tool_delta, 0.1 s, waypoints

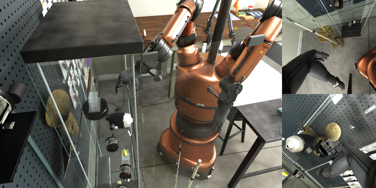R -70 490 591, -18 98 0, -97 -17 -14, 36, tips 13 6 104, 13 72 105, 5 36 62, -8 34 55. L 359 702 618, 28 86 42, 41 -50 76, 81, tips 13 10 103, 18 -89 104, 3 -89 105, -11 -90 102. Camera 962, -1 65 76, 100 2 0

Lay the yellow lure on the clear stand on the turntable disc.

R505415533499498498499t500500500i500500500m500500500r500500500 L500501500
